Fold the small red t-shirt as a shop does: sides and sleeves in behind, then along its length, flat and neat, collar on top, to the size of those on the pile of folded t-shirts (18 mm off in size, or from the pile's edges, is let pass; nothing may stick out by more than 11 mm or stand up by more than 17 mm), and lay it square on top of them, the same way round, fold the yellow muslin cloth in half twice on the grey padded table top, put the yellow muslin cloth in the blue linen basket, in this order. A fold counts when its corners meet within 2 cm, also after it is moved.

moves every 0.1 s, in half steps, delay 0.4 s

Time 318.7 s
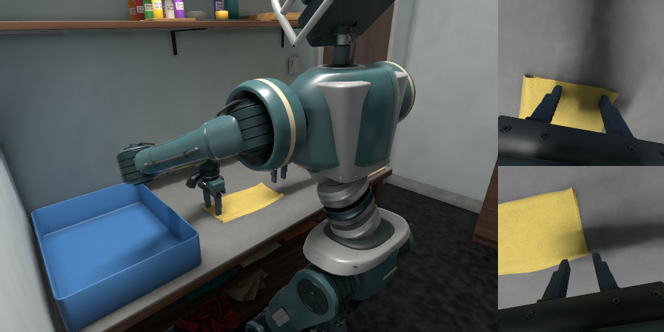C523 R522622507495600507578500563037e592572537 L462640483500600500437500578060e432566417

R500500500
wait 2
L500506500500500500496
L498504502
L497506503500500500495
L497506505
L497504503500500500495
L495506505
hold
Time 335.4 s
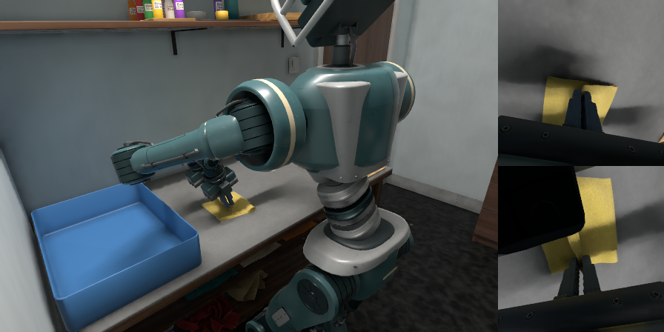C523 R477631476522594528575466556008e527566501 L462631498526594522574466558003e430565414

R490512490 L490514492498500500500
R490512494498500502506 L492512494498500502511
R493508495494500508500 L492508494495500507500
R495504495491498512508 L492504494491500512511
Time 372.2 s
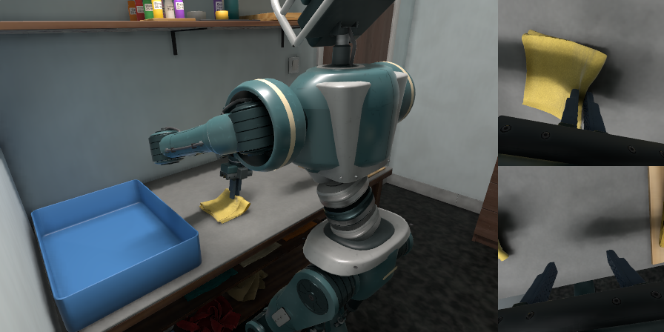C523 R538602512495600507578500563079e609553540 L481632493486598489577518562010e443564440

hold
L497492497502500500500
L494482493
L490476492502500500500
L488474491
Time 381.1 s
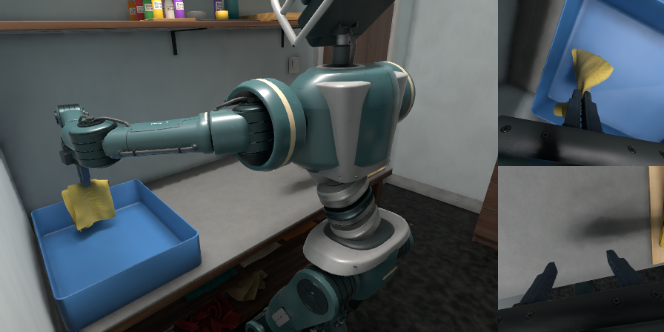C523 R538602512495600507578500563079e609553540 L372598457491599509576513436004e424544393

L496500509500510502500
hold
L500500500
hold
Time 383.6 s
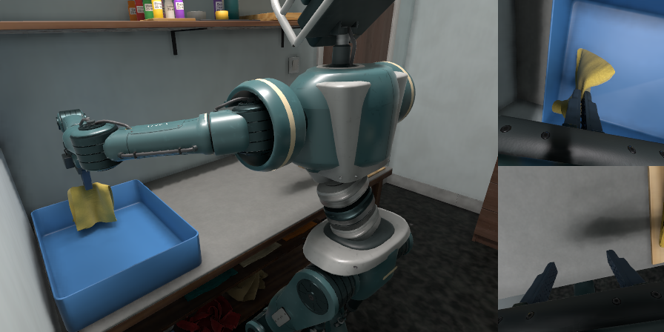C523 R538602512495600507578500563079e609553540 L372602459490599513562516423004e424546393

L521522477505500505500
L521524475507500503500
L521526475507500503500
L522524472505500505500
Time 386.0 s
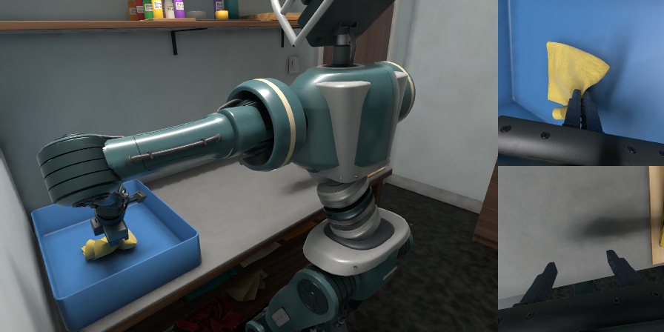C523 R538602513495600507578500563079e609553540 L401628423471589536555546431004e442538345

hold
hold
hold
hold
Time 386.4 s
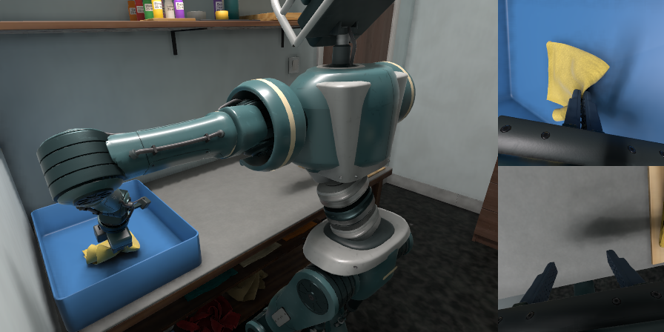C523 R538602512495600507578500563079e609553540 L404629419469587538555549432004e444536342

L500502500
L502506500500500502500
L502510500
L502512500
L502512498
L503510497
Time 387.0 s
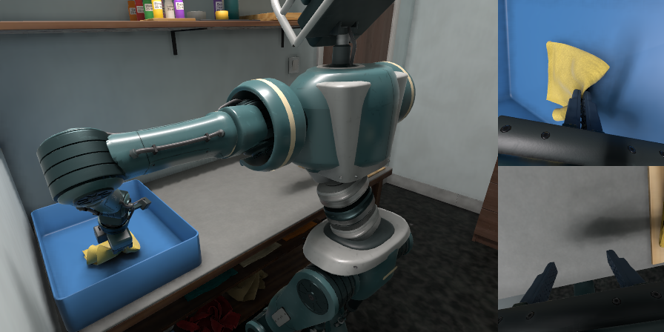C523 R538602512495600507578500563079e609553540 L404629419469587539555549432004e445536342

L503510497
L502512498
L502512498
L502510498
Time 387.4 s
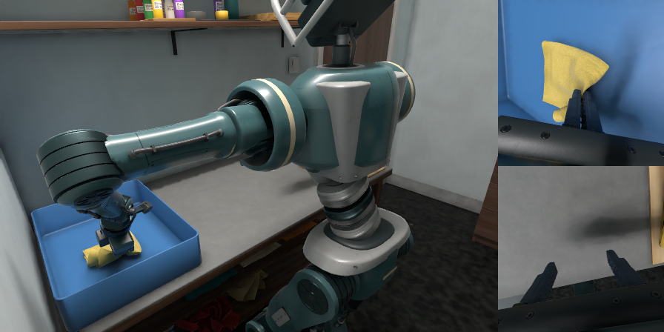C523 R538602512495600507578500563079e609553540 L404631418469587539554550432004e444536343

L502506498
hold
hold
L500500500502502502510
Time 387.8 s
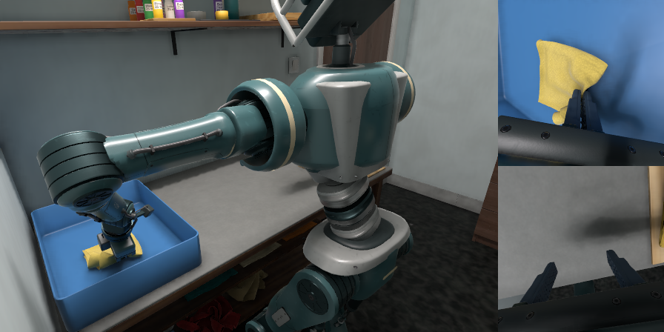C523 R538602512495600507578500563079e609553540 L405634418469587539554550432004e443537343

L500500500502502502518
hold
L502498498500500500510
L506496492
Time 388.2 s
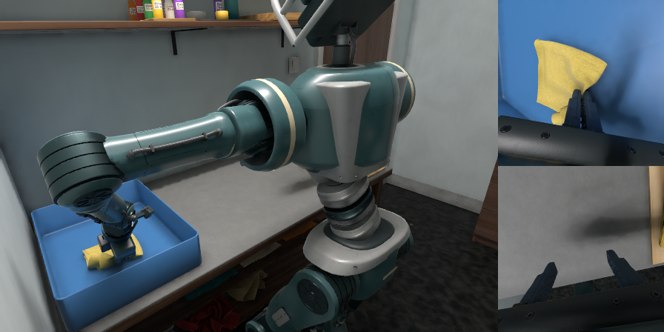C523 R538602512495600507578500563079e609553540 L405634418469587539554550432004e443537344

L511496487
L512492483500500498500e515494484
L514486482497500497500
L514478482493500495500
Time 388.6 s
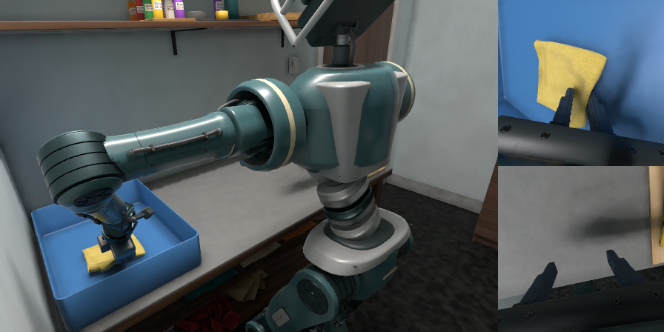C523 R538602513495600507578500563079e609553540 L405634417468586540553551432024e444537343

L512474483488500492500
L507466486485498489500
L504458491483500488500
L502452498480500484500
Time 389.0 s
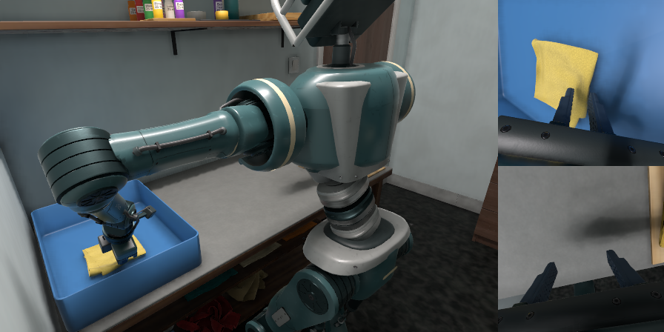C523 R538602512495600507578500563079e609553540 L408632414470587538554549432024e447535340

L498450502480500482500
L492448510480500482500
L487450515480500484500
L482456519480498484500
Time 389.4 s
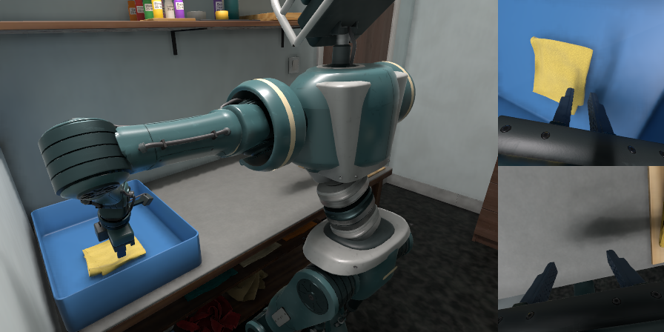C523 R538602512495600507578500563079e609553540 L410623411478593528558536427024e449531338

L482466520480498486500
L484476520483500488500
L488486517485500489500
L492494510490500494500
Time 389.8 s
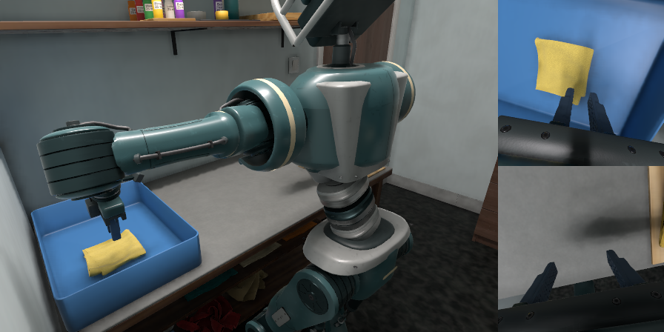C523 R538602512495600507578500563079e609553540 L408612414490599513561516423024e446533341

L497498503
L500500500500500500500
L500500500
L498500500500498500503
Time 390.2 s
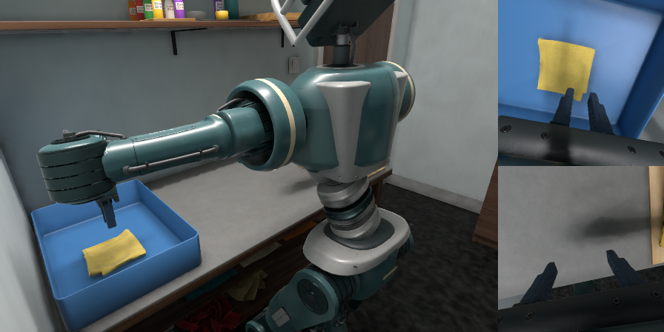C523 R538602512495600507578500563079e609553540 L405607418500600501562501422024e439539349

L493498504500492500500
L486498509500486500504
L483498514500480500500
L479498515500478500504
L477500516500476500500
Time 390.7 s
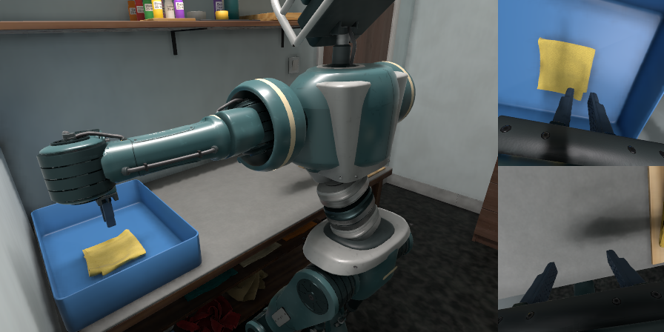C523 R538602512495600507578500563079e609553540 L405607418500600501563500422026e438540351

L475502518500472500505
L474504520500470502500
L472506521500470502505
L470508521500468500500
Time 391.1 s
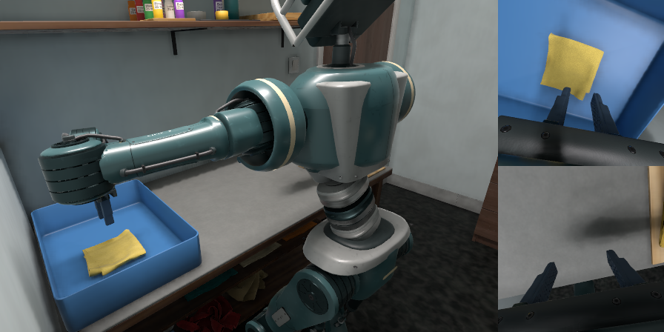C523 R538602513495600507578500563079e609553540 L401607421500600500572500431034e436542354

L470508523502468500505
L470510523502466500500
L468512524500464500505
L467514524500464500500
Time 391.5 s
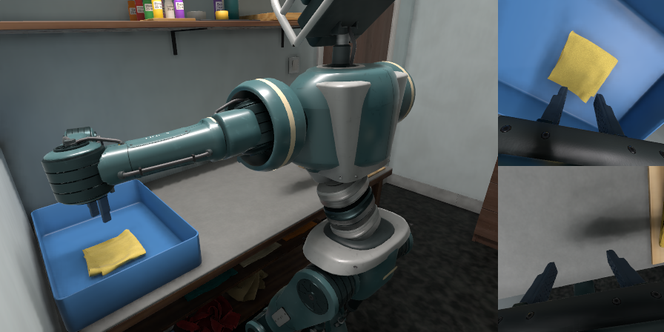C523 R538602512495600507578500563079e609553540 L396607425500600500586500449044e433545359

L467516524500464502506
L467516524500464502500e488506538
L467518526500464500505e489506541
L468518524500464500500e489512543
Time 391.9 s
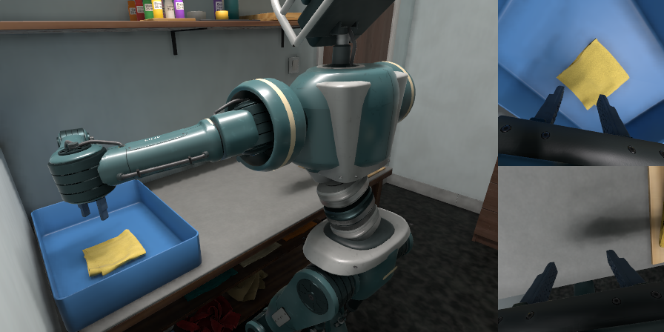C523 R538602512495600507578500563079e609553540 L389610430500600501596500473054e430549367

L468522524500464500505
L470522521500466500500
L470522523500468502505
L470522523500468502500
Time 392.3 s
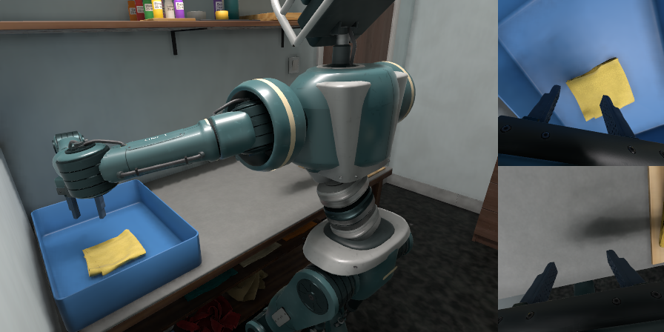C523 R538602512495600507578500563079e609553540 L381613436500600501600500501065e427551375

L472524521500468500504
L471524519500470500500
L473524518500474502503
L477522517500476502500
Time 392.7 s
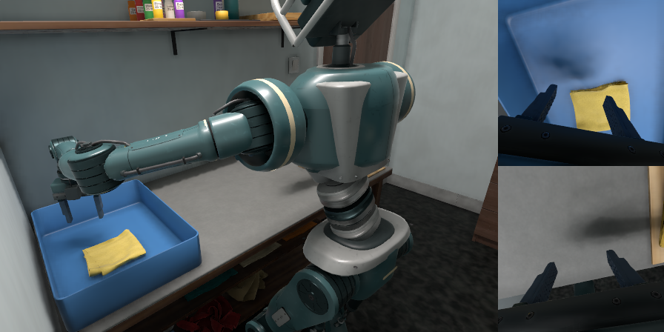C523 R538602512495600507578500563079e609553540 L375618441500600500596500527075e426554385

L479522517500476500503
L481522515500480500500
L484520512500484500500
L491512506500490500500
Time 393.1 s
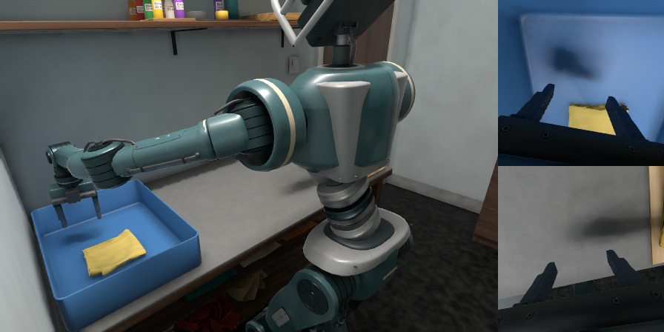C523 R538602513495600507578500563079e609553540 L369623445500600500588500548082e426557397

hold
hold
L506496490
L514490478500500502503
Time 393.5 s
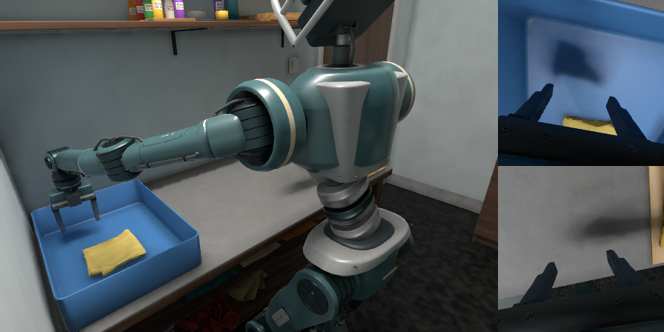C523 R538602513495600507578500563079e609553540 L365628448500600501579499561085e427559409

L520486469
L523486466500500500500
L526484463
L528484461500500500503
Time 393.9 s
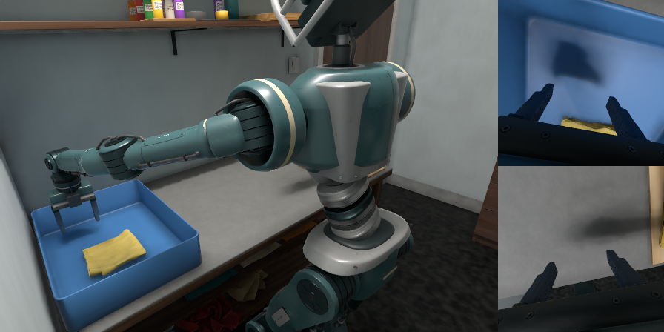C523 R538602513495600507578500563079e609553540 L365628448500600500578500563085e427559408

L529482456
L531482456
L529482458
L528482461500500498503
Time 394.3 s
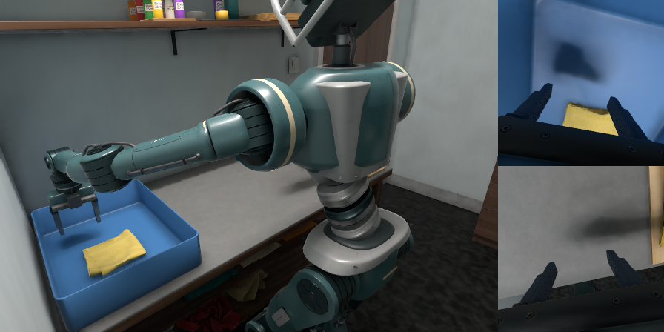C523 R538602513495600507578500563079e609553540 L370625441499600500578500563088e426557391

L526484461
L525486464
L522488470
L517488476
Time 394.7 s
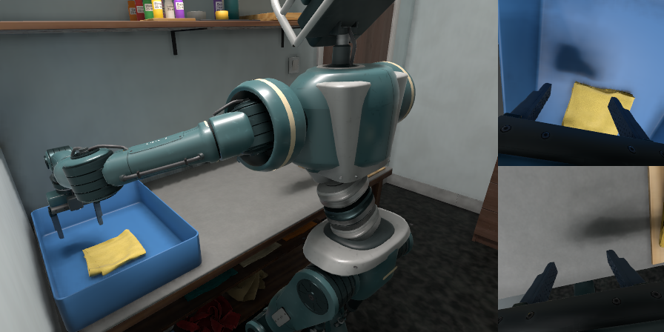C523 R538602512495600507578500563079e609553540 L376621431499600500578501563091e427554376

L509494486
hold
hold
hold
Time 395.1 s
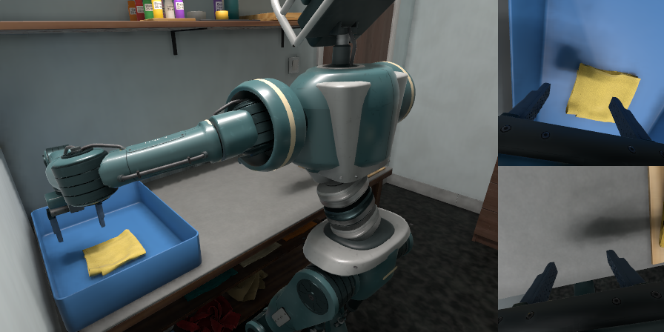C523 R538602512495600507578500563079e609553540 L382618423499600500578500563094e430550366

L500500500498500500485
L500504500
L500510498
L499512496500500500484
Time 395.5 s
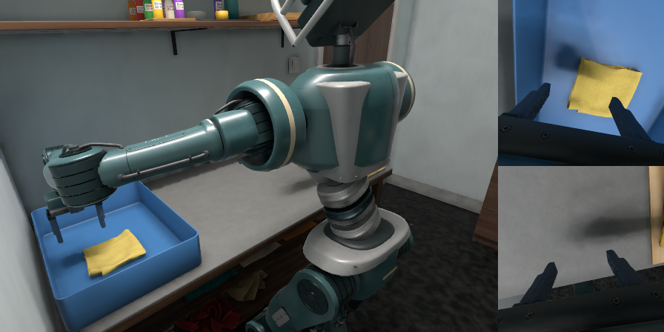C523 R538602513495600507578500563079e609553540 L383617421500600500578500563094e431549364

L499510496
L500510498
L502512498500502502484
L502512498
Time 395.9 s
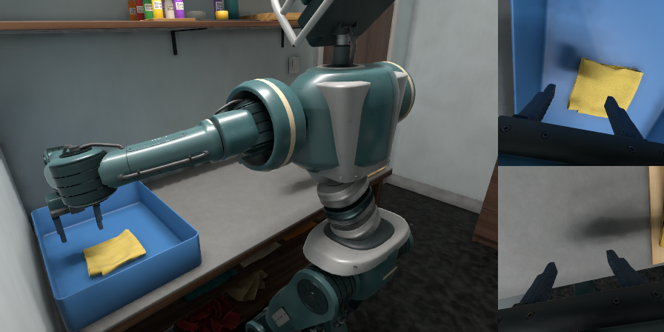C523 R538602513495600507578500563079e609553540 L383618421499600499578501563079e430549365

L499510496
L499510496
L500512498
L500512498498500500484
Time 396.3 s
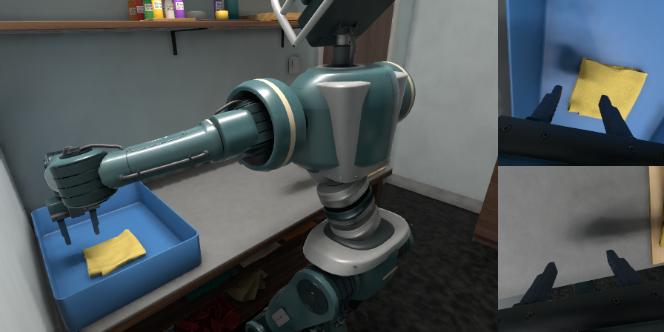C523 R538602512495600507578500563079e609553540 L383620421499600499578501563060e431550364

L500510498
L501510496
L501510496
L499510496500500500484
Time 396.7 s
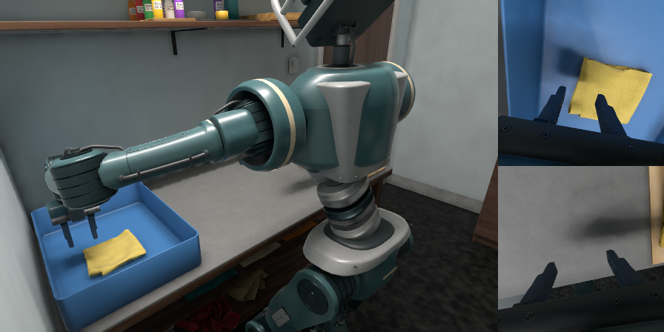C523 R538602512495600507578500563079e609553540 L383623420499600500578501562048e431550364

L500512498
L500512498
L499510496
L499510496
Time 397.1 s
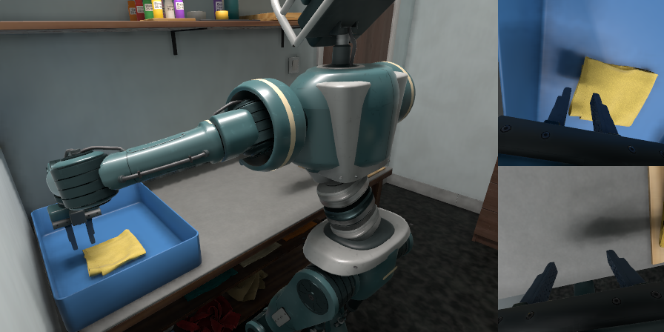C523 R538602512495600507578500563079e609553540 L383625419498600499578502562032e431551365

L500510498500500502484
L500512498
L502512498498500500500
L502510498
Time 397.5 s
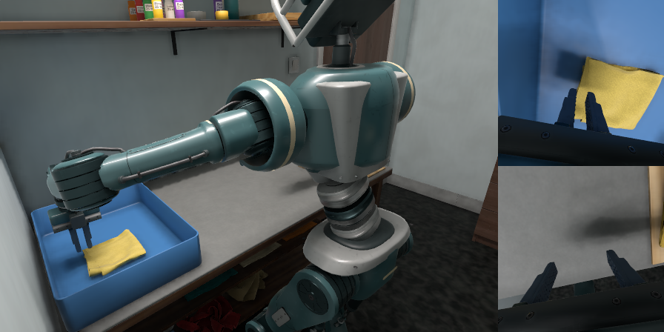C523 R538602512495600507578500563079e609553540 L383628419499600499578502562016e431551365

L502510498
L499512496
L500512498
L500510498
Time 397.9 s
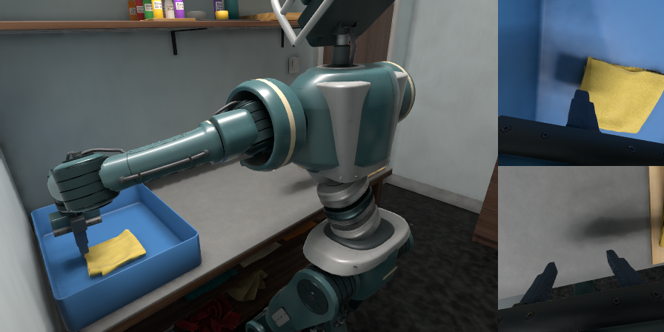C523 R538602512495600507578500563079e609553540 L383630418498600498578503562000e431552365

L500510498
L499512496
L501512496
L502510498498500502500
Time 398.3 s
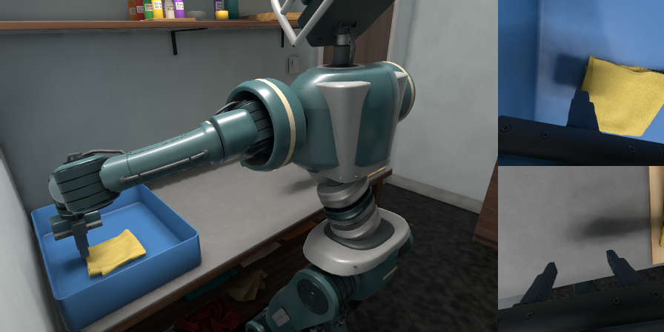C523 R538602512495600507578500563079e609553540 L383633417498600498578503562000e431553365

hold
hold
hold
L498502498
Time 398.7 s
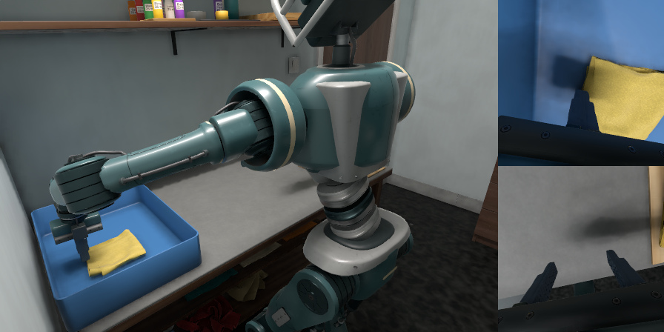C523 R538602512495600507578500563079e609553540 L382635417498600498578503562000e431553365

L498508498502498500500
L500510500
L500510500
L500508500
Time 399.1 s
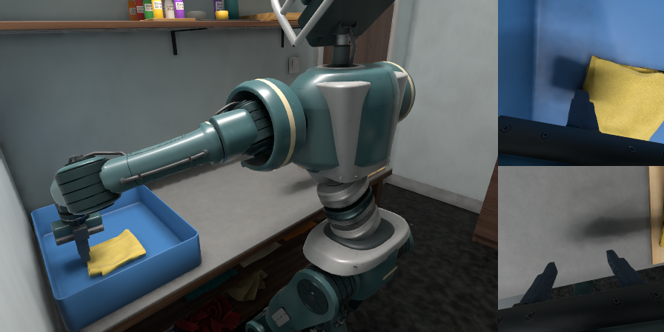C523 R538602512495600507578500563079e609553540 L383636417497600497578504562000e431554365

L500506500
L500506500
L500506500
L500504500
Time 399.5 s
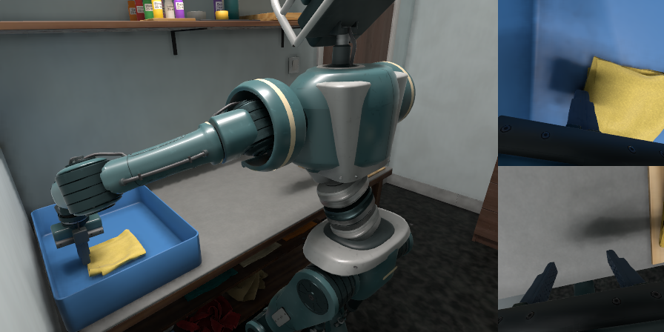C523 R538602512495600507578500563079e609553540 L382638417497600498578504563000e431554366

L500500500
hold
hold
hold
hold
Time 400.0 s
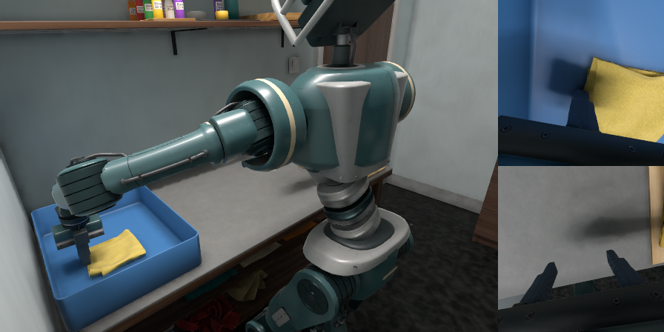C523 R538602512495600507578500563079e609553540 L382639417497600498578504563000e431555366

hold
hold
L502502500500500498500
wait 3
L502502500
L502502498
L502502498
L503502497
L503502495
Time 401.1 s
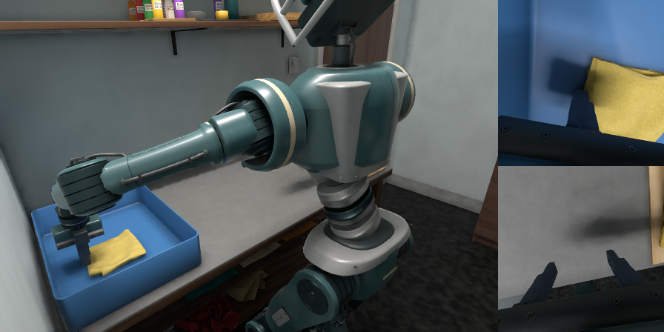C523 R538602512495600507578500563079e609553540 L383639417498600498578503563000e431555366

hold
L502502498
L502502498
hold
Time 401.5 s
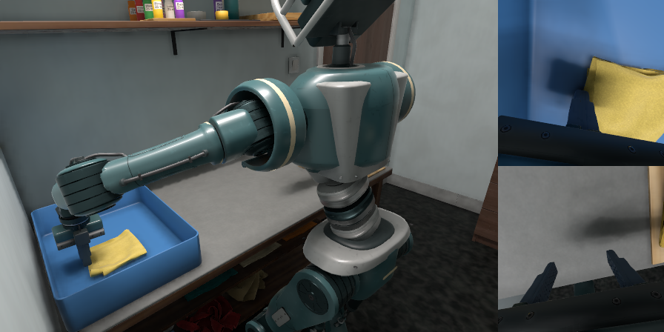C523 R538602513495600507578500563079e609553540 L383639416498600498578503563000e431555366

hold
hold
L500496498
L500490498
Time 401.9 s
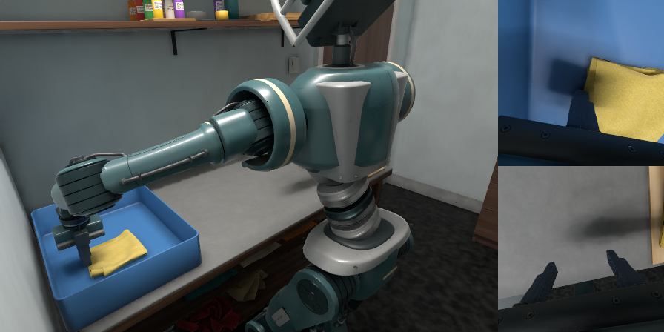C523 R538602512495600507578500563079e609553540 L383639416498600498578503563000e431554365

L500486500
L500484502500502500500
L501486504500508500500
L501490506500516500510
L502492508500520498506
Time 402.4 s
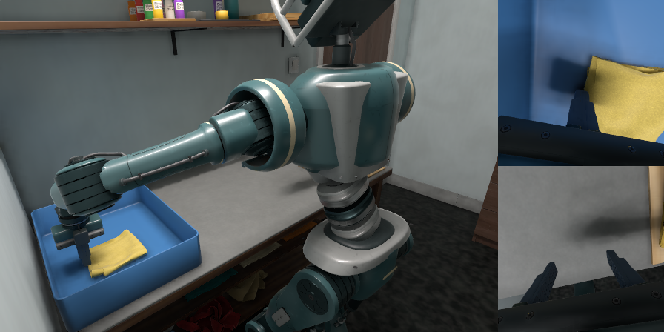C523 R538602512495600507578500563079e609553540 L383638415498600498578503563000e431554365

L502492510500522498507
L502492510500524498500
L504494509500528498507
L502494510500528498500
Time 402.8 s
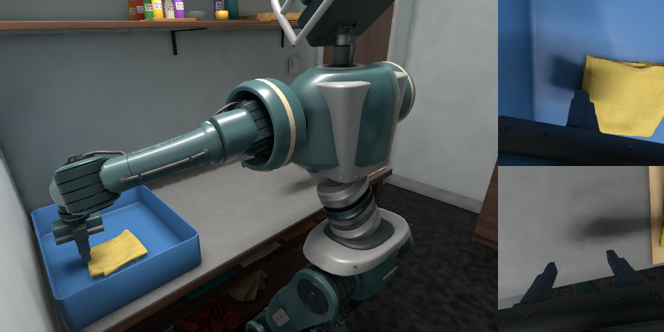C523 R538602512495600507578500563079e609553540 L384635416498600498583503556003e431553364

L500494510500530498500
L500494508500532498500
L502496508500534498504
L500496508500534498500
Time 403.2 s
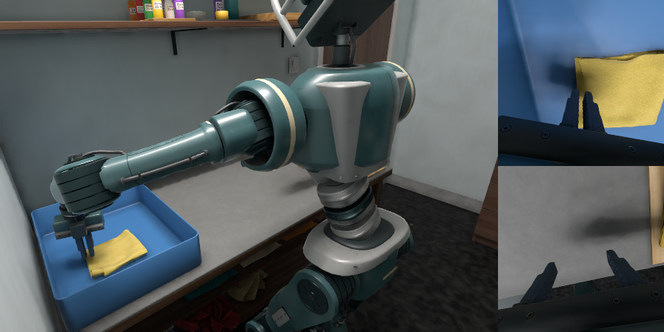C523 R538602512495600507578500563079e609553540 L384633418499600498592502539008e431553365

L498496509500534498503
L498496509500536498500
L498498509500536498503
L497500507500536498500
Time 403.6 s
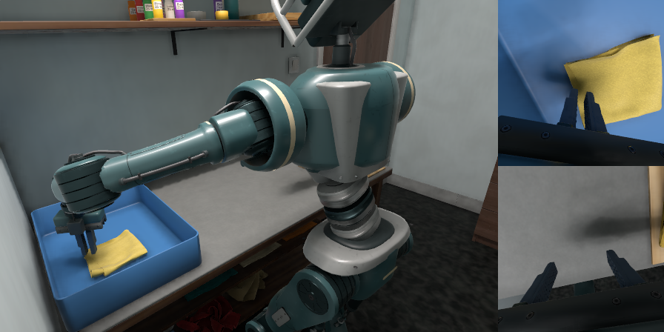C523 R538602512495600507578500563079e609553540 L385632420500600498599500515012e430553366

L497500507499536496500
L497500507499536496500
L495502507500534498505
L495502505500534498500
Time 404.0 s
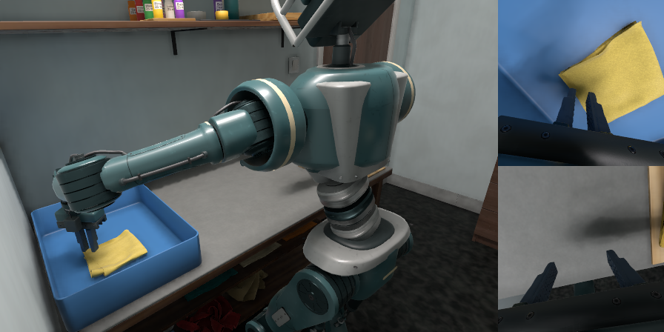C523 R538602512495600507578500563079e609553540 L384632422501600498599499487018e430554368

L495502503500534498500
L495502503500532498500
L495504503500530498504
L495506503500530498500
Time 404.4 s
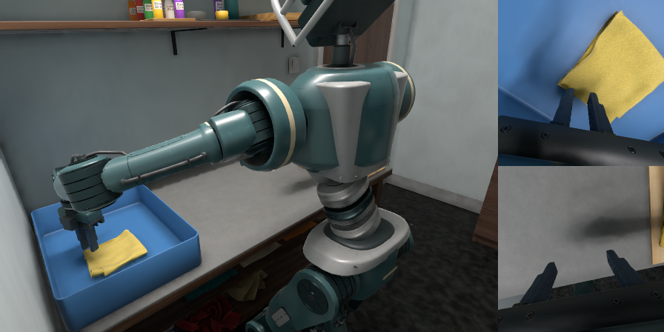C523 R538602512495600507578500563079e609553540 L383632424502600497592497461023e429555370

L495506503500528498500
L494504501500524498500
L494506499500522498503
L494506501500520500500
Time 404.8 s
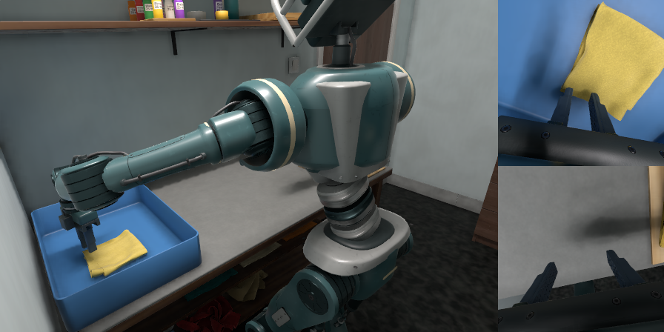C523 R538602512495600507578500563079e609553540 L382632424503600496580495440027e429556372

L494506501500518500500
L496504499
hold
L500500500500500500500
